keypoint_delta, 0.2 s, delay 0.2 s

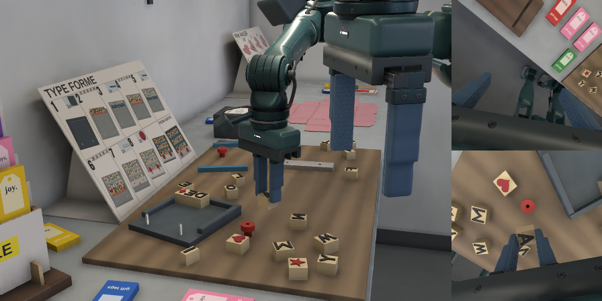R 64 341 839, -1 100 -1, -60 0 80, 27. L 118 142 425, 0 100 0, -14 0 99, 110. Base. Camera 430, -1 30 95, 100 3 0

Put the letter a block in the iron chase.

R427498556464500503536500502 L500500500 B500500500
